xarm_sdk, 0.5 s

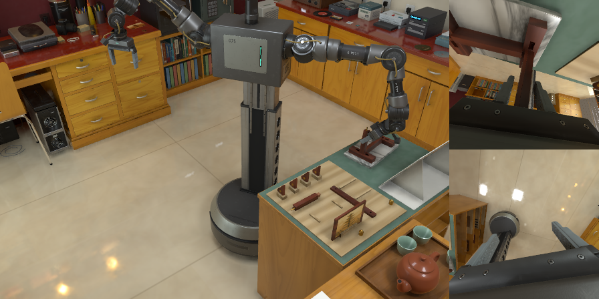R 421 -472 544, 0 0 -100, 0 -100 0, 110. L 17 596 128, -26 -57 -78, 91 -41 0, 41. Base. Camera 1834 664 1332, -73 -34 -59, -40 92 -3
right.set_servo_cartesian([421.2, -472.2, 543.7, -180.0, 0.0, 0.0])
right.set_gripper_position(850)
left.set_servo_cartesian([17.5, 596.0, 128.4, -179.8, 38.5, 66.1])
left.set_gripper_position(316)
base.move(0.0, 0.0, 0.0)

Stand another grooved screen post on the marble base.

right.set_servo_cartesian([421.2, -472.2, 543.6, -180.0, 0.0, 0.0])
left.set_servo_cartesian([18.4, 597.5, 149.0, -179.3, 38.1, 66.4])
left.set_gripper_position(328)
